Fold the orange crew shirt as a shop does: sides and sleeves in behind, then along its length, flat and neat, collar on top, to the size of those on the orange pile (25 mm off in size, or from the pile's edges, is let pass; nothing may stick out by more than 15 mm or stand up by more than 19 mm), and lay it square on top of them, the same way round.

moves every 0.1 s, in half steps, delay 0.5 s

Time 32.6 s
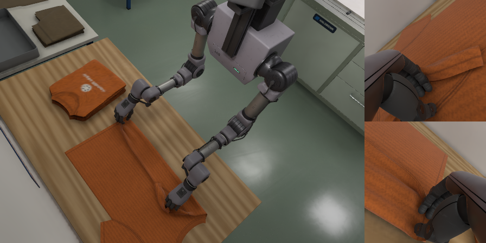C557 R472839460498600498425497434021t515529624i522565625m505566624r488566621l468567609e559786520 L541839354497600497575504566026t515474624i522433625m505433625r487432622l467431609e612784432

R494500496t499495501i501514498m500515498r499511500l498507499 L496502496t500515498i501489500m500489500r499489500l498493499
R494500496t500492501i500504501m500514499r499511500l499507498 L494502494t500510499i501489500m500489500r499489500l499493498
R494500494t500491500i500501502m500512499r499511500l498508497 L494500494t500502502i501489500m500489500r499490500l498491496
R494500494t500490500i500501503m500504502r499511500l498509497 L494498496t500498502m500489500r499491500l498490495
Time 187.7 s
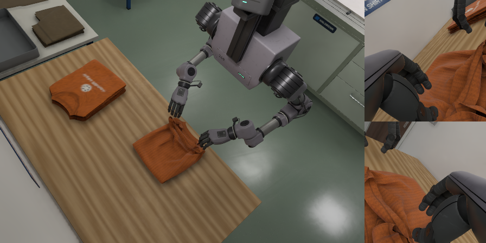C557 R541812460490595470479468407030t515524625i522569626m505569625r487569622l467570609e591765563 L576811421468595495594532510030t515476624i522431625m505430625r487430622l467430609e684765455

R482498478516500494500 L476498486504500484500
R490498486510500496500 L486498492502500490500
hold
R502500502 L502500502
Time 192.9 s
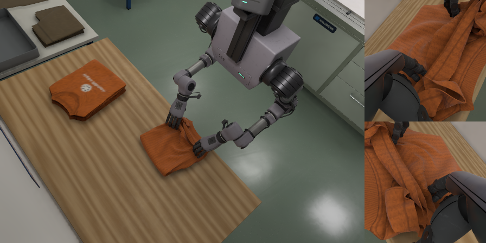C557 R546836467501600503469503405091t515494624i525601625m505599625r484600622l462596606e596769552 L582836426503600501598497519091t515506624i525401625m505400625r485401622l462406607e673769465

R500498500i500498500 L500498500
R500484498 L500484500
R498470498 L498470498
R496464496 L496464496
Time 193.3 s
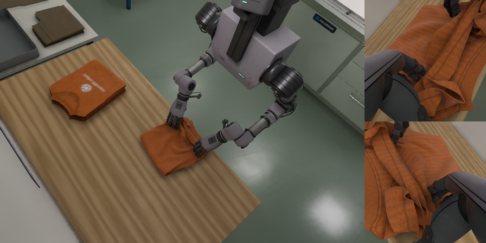C557 R546836467501600503469503405091t515494624i525600626m505599625r484600622l462596606e596769553 L582836426503600501598497519091t515506624i525401625m505400625r485401622l462406607e673769465

R494462496 L494462496
R494462496i500501500 L494462494
R496464496 L496464496
R498478496 L498478498
hold
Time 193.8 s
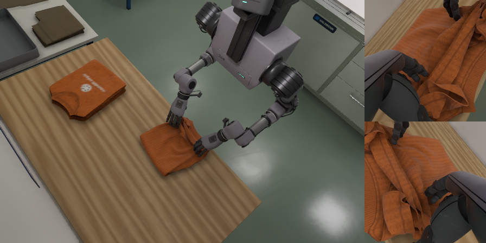C557 R545831467501600503469503405090t515494624i525598626m505599625r485600622l462596606e596768553 L581830426503600501598497519090t515506624i525401625m505400625r485401622l462406607e674769465

L500500500
hold
R500500500t500501500i500499500m500499500r500499500l500498501 Lt500497500i500502500m500502500r500502500l501503501
R498500498500502500500t500505500i500495500m500495500r500495500l501495502 L496500500502498500500t500494500i499505500m500505500r500505500l501506502
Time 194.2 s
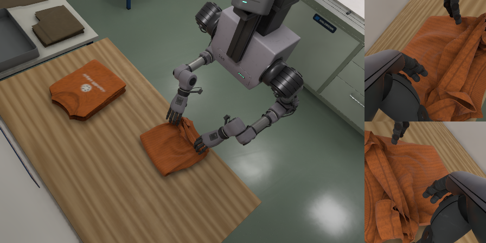C557 R544824466501600503469503405090t515494624i525599626m505599626r485600622l462596606e595769553 L581823425503600501598497519090t515506624i525401625m505400625r485401622l462406607e674769464

R498500494500504498500t500508500i499492500m500492500r501492500l502492503 L494500498504496500500t500491500i499508500m500508500r501508500l502508502
R498500490500504498500t500510500i499490500m500490500r501490500l502491502 L490500496504496500500t500490500i499510500m500510500r501510500l501507500
R498498488498506496500t500511500i499490500m500489500r501490500l502491501 L490500496502496500500t500489500i499511500m500511500r501511500l501507499
R496498488498506496500t500511500i499489500m500489500r501489500l502491500 L488498498504494502500t500489500i499511500m500511500r501511500l501506499
R496500488498506496500t500510500i499489500m500489500r501489500l502491500 L486498500504494502500t500489500i499511500m500511500r501511500l501507499
R496500486498506496500t500510500i499489500m500489500r501489500l502490500 L486500496504494500500t500489500i499511500m500511500r501511500l502508500
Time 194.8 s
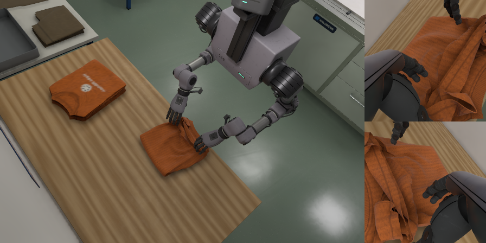C557 R544824465501600503468503405084t515497625i525596626m505596625r485597622l462592608e596769552 L580823425503600502598497520083t515502624i525405626m505404625r485404622l464413610e673769463

R496498486498506496500t500510500i499489500m500489500r501489500l502489500 L486500496506494500500t500490500i499511500m500511500r501511500l502510500
R496498486498506494500t500509500i499489500m500489500r501489500l502490500 L484498496506494502500t500490500i499511500m500511500r501511500l502510500
R496500486498506494500t500510500i499489500m500489500r501489500 L484498496504492502500t500490500i499511500m500511500r501511500l501505500
R494500486498508494500t500510500i499494500m500494500r501494500l501495500 L484500498506492502500t500490500i499506500m500505500r500505500l501505500
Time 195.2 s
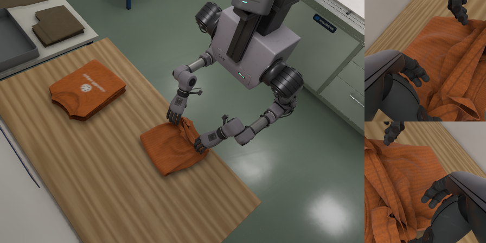C557 R544824463504600502464503407058t515510625i524583626m505583626r486583622l465580609e596770549 L578823424502600505597497524056t515489624i524418626m505417625r486418622l465422610e671771464

R496500486498508494500t500507500i499494500m500494500r501494500l501496500 L484500498506492502500t500497500i500505500m500505500r500505500
R496500484498506496500t500505500 L484500496506494502500t500496500m500504500
R496498484498508496500t500503499i500497499m500498499 L484500496506494500500t500495498i500505498m500503499
R496498484498508494500t500510497i500495498m500497499 L484498496504492500500t500499500i500501500m500501500
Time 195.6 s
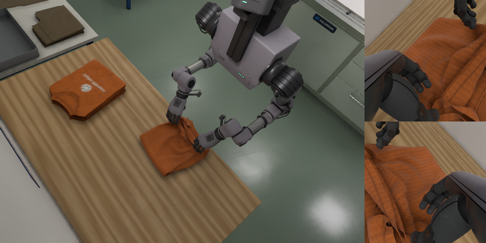C557 R543823460508600500460503408032t515521625i522569626m505569626r487569622l468567610e595772546 L574823424501600508596496528030t515476624i522432626m505431625r487431622l468434609e667773463

R496500484498506494500t500502500i500500499m500499500 L484498496504492502500t500499500
R494500486498506496500i500501500 L486500498506494502500
R496498486498508496500m500501500 L488500496506494502500m500501500
R498500486498506494500i500501501 L486500496504494502500
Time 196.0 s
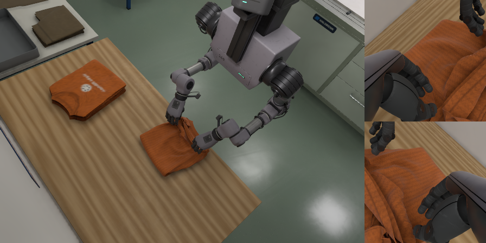C557 R542823456512599498455504411017t515530625i522562626m505562626r488562622l469563610e595774543 L571823423500599513594496533017t515470625i522438626m505438625r488438622l469437609e663775463

R498500488500506496500 L486500498504494500500
R496500490500506496500 L488498498504494500500
R496498490498504496500 L490498496504494502500
R496500490498504496500 L490500498504496502500
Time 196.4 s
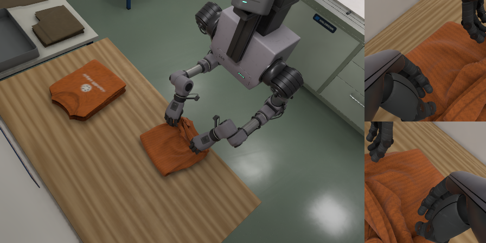C557 R541823453515599496450504413013t515533624i522561625m505561625r488562622l469562610e594775539 L567823423498599517592495538014t515468624i522439626m505438625r488438622l469437609e660776462

R498502492498504498500 L492502498502496500500
R500508496 L496508500
R500516500 L500516500
R500522500 L500522500
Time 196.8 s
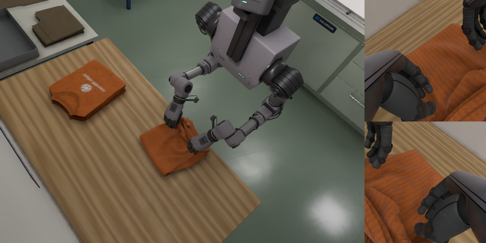C557 R541823451518598495447505415014t515532625i522561625m505561625r488562622l469562610e594776537 L565823422497598519591494542014t515468624i522439626m505439625r488438622l469437609e658777462

R500526500 L500526500
R500528500 L500530500
R500530500 L500530500
R500530500 L500530500
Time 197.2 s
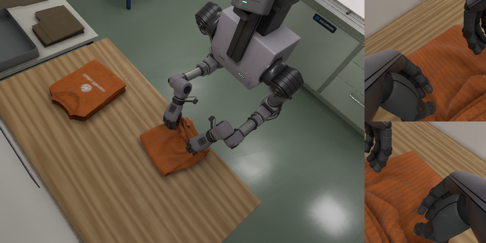C557 R541824449520598493445505417014t515532625i522561625m505561625r488562622l469562610e593776536 L563824422496598521589494544014t515468624i522439626m505439625r488438622l469437609e656777462

R500528500 L500528500
R500524502 L500524500
R500520500 L500518500
L500510500
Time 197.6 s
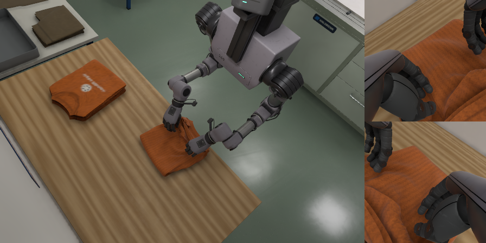C557 R540830449520598493445505417014t515532625i522561625m505561625r488562622l469562610e592777536 L563830422496598521589494544014t515468624i522439626m505439625r488438622l469437609e656777462

R500504500 L500504500
Rr500501500
Rm500500501
hold
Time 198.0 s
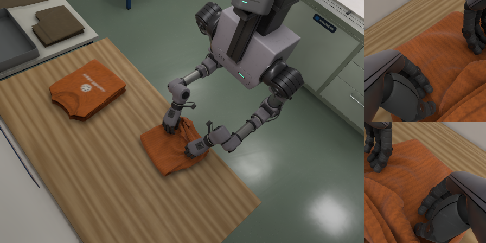C557 R540835449520598493445505417014t515532625i522561625m505561625r488562622l469562610e592777536 L563835422496598521589494544014t515468624i522439626m505439625r488438622l469437609e656778461

R500502500504500498500m500501501r500501500 L500500500502500498500
R500504500506500496500 L500502500504500496500
R500506500506500496500 L498504500504500494500
R500506500506500496500 L498504500504500494500
L500502500502500496500
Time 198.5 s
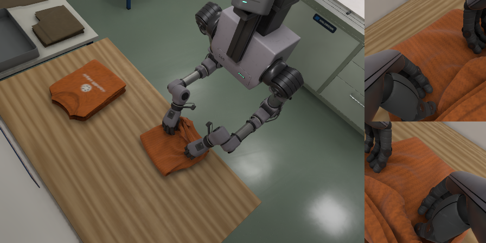C557 R540837449520598493445505417014t515532625i522561625m505561625r488561621l469562610e591777536 L563836422496598521589494544014t515468624i522439626m505439625r488438622l469437609e656778461

Rr500502501 Lm500499500
Rm500502501
hold
Rm500502501
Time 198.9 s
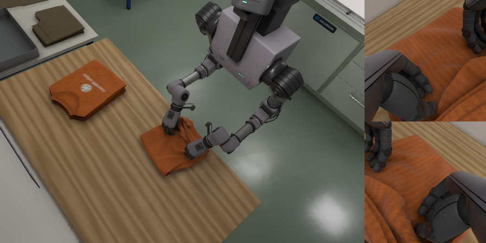C557 R540837449522598496445509417013t515532625i522561625m505561625r488561621l469562610e590778534 L563837422499597523589490544014t515468624i522439626m505439625r488438622l469437609e655779460

Rt500499500i500501500m500504501r500503501l500501500 Lt500502500i500498499m500497500r500498500l500498500
R502504504t500495500i500505500m500508501r499508501l499505500 L502502502500500502500t500505500i501495499m500493500r499494499l499495500
R504504506498500500500t500492500i501508500m500513501r499512501l498508500 L504502504t500509500i501491500m500489500r499489499l498492500
R504504508496500502500t500490500i501510500m500516501r499516501l498508500 L506500504498500504500t500510500i501491500m500486500r499486500l498491500
R504504506t500491500i501509500m500515501r499515501l499506500 L506500504t500507500m500488500r499487500l499494500
R504506504498500500500m500513501r499513500 L504500502498500504500i500497500r499491500
R502506504498500500500t500496500i500501500 L502500500m500496501r499494501
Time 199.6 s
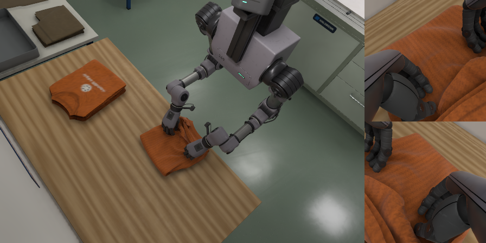C557 R540837449522597497445510417014t515532625i522561625m505561625r488561621l469563610e590778534 L563837422500597523589489544015t515468624i522438625m505438625r488438621l468436609e655779460

R504506504498500500500t500499500r499507501 L504502502m500499501r500497501
R504506504498500500500t500501500m500505502r500504501 L506502502500500502500t500498500m500496501r500496501l500501500
R504506504t500506499i500499500m500503501r500500501l500498500 L506500502t500493499i500502500m500501500r500503501l500502500
R504506506500500500500t500511498i500496499m500499500r501495501 L506502502500500502500t501488498i500505499m500503499r501508501
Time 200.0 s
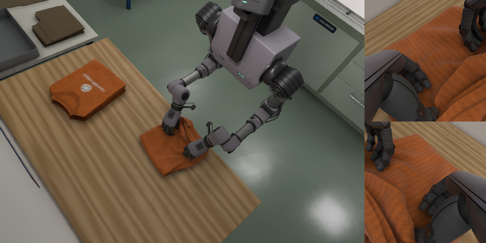C557 R541837450521598495445508417034t515523625i523571625m505572624r487572621l467571610e591777536 L564837423498597522589492544035t515477624i523429625m505425624r487426620l467427610e656778461

Rt501515497i500494499m500497500r501493501 Lt501486497i499507499m500505499
Ri500494499m500497500r501493500 L502502502t501491498r501507500l500502500
Rt500505499m500498500r501494500l500499500 Lt500498500i500502500m500502500r500505500l501503500
Rt500499501m500499501r501494500l501497500 Lt500503501r500504500l501503500
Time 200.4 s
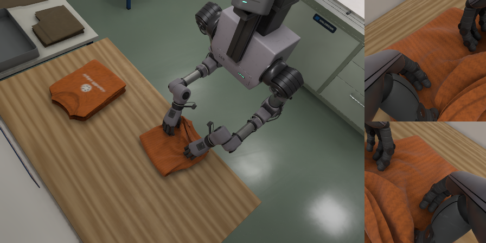C557 R541837451520598493445505417039t515521624i523573625m505577625r486578621l467573610e593776538 L565837423496598522589494544038t515477624i523428625m505421625r486421621l467427610e659777462

Rt499496502i500500501 Lt499505502i500499501r500504500
Rr500495500 Lm500501501l500502500
Rt500497501m500500501r500495500l500498500 Lt500504501i500499500
Rm500499500r500495500l501497500 Lr500502500l500502500
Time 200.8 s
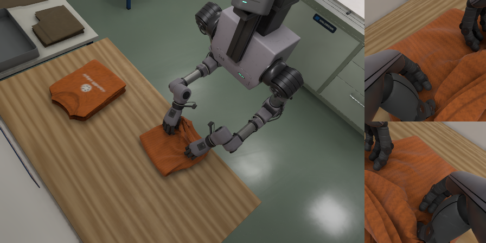C557 R541837451519598493445504417022t516534622i522568624m505574624r487573622l467571610e593776538 L565837423495598521589495544019t516464622i522434624m505425624r487428622l467429610e659777462

Lm500501500r500503500
hold
Rm500501501 Li500500501
Rt500499500 Lt500501501
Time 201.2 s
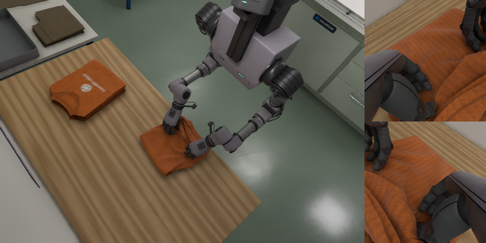C557 R541837451519598493445504417022t515532624i522567625m505572625r487569622l468568610e593776538 L565837423495598521589495544023t515468623i522434625m505426625r487432622l468432610e659777462

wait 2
R506506506500500500500t500499500i500501500 L504502502498500500500l500501500
R506506508498500500500t499494501i500505501m500504501r500502500l499504500 L506502504498500502500t499504500i500496500m500498500r500497500l499497500
R508506508t499486501i501511501m500509501r499510500l497512500 L508502506t499512500i501489500m500493500r499489500l498489500
R506506508t500482501i501515500m500512501r499515500l497513500 L508502504500500502500t500517500i501485500m500490500r499489500l497485500
R506506508500500500500t500484500i501512499m500511500r499513500l498512500 L506502502t500515500i501487500m500491500r499487500
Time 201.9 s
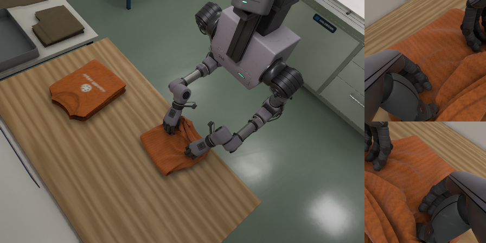C557 R541837451519598493445505417023t516530624i522567625m505571625r487567622l468565610e593776538 L565837423495598521589495544026t515471624i522433626m505427625r488434622l468434610e659777462

R506506506t500488499m500510500r499513499l498508500 L504500502t500511500m500493500r499486499l498493500
R504506504t500491499m500508500r499511499 L502500502t500507499m500495500r499487499l499496500
R502504502i500501500m500507501r499510500 L502502502r499489499
R502504504r499508500 L504502502500500502500t500500499
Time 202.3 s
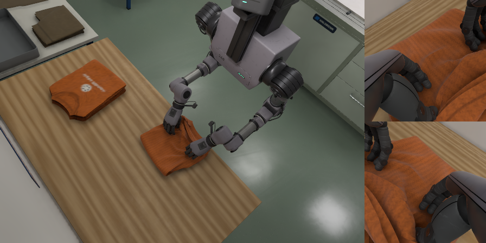C557 R542837452518598491445503417042t515519625i523576626m505576625r487574622l466575610e594775540 L567837424494598520590496544043t515481625i523424626m505422625r487427622l466424610e661776462

R504504504498500498500t500498500 L504500502t500498501
Rt500499500r500505501 Lt500498501m500500501r500498501
Rt500502500i500499500r500501501 L500500500m500502501r500500501
Rt500508500i500497500m500499500r501495501l501497500 Lt500499500m500499500
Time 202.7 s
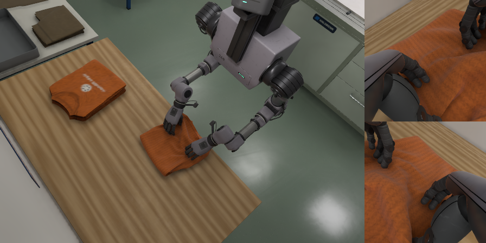C557 R543837453518598491445502417061t515507624i524583625m505584624r486584621l464583610e594774541 L568837424494598520590497544061t515492624i524417626m505415625r486414621l464416610e661775463

Rt500513500i500494500m500497500r501493500l501496500 Lt500494500i500503500m500501500r500505500l501504500
Rt500514500i500493500m500496500r501493500l501496500 Lt500490499i500505500m500502499r501508500
Rt500509500m500496501r501493500l501496499 Lt500488499i500506500m500504500r501508500
Rt500504500i500496500m500496501r501492500l501495500 Li500505499m500504499r501508500l501503500
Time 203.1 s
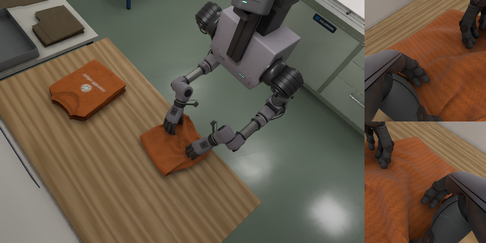C557 R543837454518598490445501417063t515507624i524583625m505586625r486586621l464583610e595774542 L568837425493598520590498544060t515490625i524416626m505414626r486412621l464416610e662775463

Rm500496501r501492500l501495500 Lt500496500i500504500m500504500r501507500l501505500
Ri500498500r501493500l501495500 Li500503500m500504500r501507500l501506500
Rm500497500r501494500 Lt500501500
Rt500499500i500499500l501497500 Li500502500m500503500r500505500l501503500
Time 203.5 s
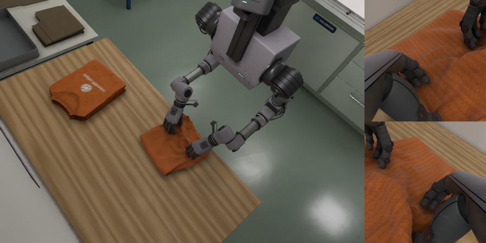C557 R543837453518598490445501417044t515520624i523577625m505582625r486580622l465578610e595774542 L568837424493598520590498544048t515481624i523421626m505416625r486418621l465420610e662775463

Ri500499500r500496500 Ll501503500
Rr500496500 Lm500502500
Rl500499500 Lr500502500
R504506504t500499500i500501500r500498500l500501500 L502502502t500502500i500499500r500501500l500499500
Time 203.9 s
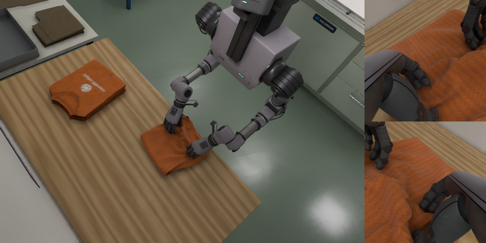C557 R543837453518598490445501417040t515521624i523574625m505578625r487574622l467573609e595774542 L568837424493598520590498544041t515478624i523425625m505420625r487425621l466425610e662775463

R504506506500500500500t500492501i501508501m500507501r499507501l499506501 L504502502500500502500t500508501i501492501m500494501r499493501l498492501
R506506508t500483501i502517501m500515501r498518500l497515500 L508502504498500502500t500517501i502484500m500486500r499484501l496482499
R508506508500500500500t500481500i502519500m500518500r498518500l495521497 L508502504t500520500i502481500m500484500r498480500l496481498
R504506506t500483499m500516500r498519499 L504502502m500486499r498482499
R502506504t500488498m500513500r498517499 L502502500m500491499r499484498l499494498
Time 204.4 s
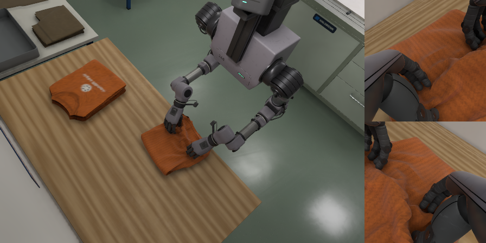C557 R543837453518598490445501417040t515520624i523573625m505576625r487572622l467570610e594774542 L568837424493598520590498544040t515479624i523426625m505423625r487428622l467429610e662775463

R502506504t500490498m500511500r499516498 L504502502t500503500m500494500r499488498
R504506504t499490498i500501500m500509500r499514498l500501500 L504500502
R504506504 L504500502500500502500
R504506504t500490499 L504500502m500501500r500498500
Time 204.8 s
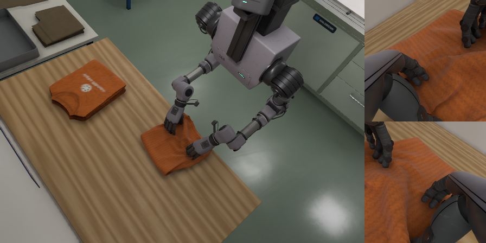C557 R544837455517598489445500417070t515505625i525591626m505588625r486585622l463588609e595773543 L569837425492598519590499544073t515496625i525409626m505409625r486413622l463410609e664774464

R504506506r500504500 L504502502t500497500m500499500r500504501l500501501
Rt500491499r500502500 Lt500492501i500503500m500502500r501509501l501503501
Rm500504501r500500501 Lt500488501i500505501m500504501r501509501
Rt500491498r500499501 Lt500491500m500504500r501507501
